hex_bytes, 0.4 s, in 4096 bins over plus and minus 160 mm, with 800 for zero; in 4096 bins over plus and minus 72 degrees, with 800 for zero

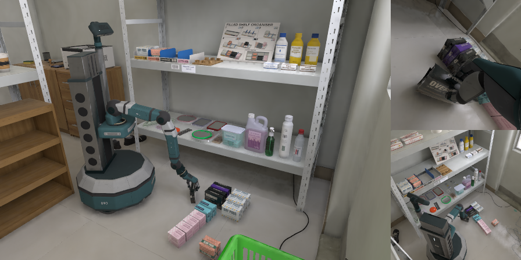R -30 1166 1589, 3 100 7, 96 -1 -30, 28, tips 15 24 125, 21 67 126, 4 67 125. Base. Camera 1253, 0 40 92, 100 1 0

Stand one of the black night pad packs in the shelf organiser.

82E83080380C7D37AAB1C7FB7D07FE80083C80380082C80D800800800
